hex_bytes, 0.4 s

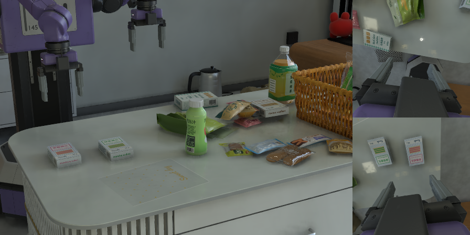R -333 465 1537, 3 100 -5, -90 0 -44, 94. L -101 392 1847, 0 100 0, -90 0 -44, 94. Camera 637, 0 33 94, 100 1 0

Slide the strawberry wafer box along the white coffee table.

9758EBB247F98DB801000800800800800800800000
